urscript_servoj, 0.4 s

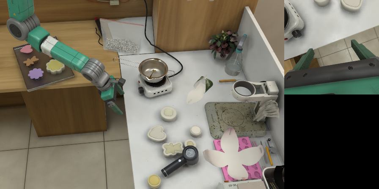R joints 23 -15 14 97 19 -59 -34, 311 -207 99, 46 -7 -89, -16 -99 -1, 105. Torso joints 408. Base. Camera 254 -1142 1248, 10 64 -76, 99 -13 2
servoj([0.4047, -0.2650, 0.2494, 1.6973, 0.3326, -1.0271, -0.5880])
rq_move(12)
set_torso([0.408])
set_base([0.000, 0.000, 0.0000])

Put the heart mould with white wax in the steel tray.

servoj([0.4317, 0.0318, 0.2540, 1.4145, 0.1239, -1.0150, -0.3142])
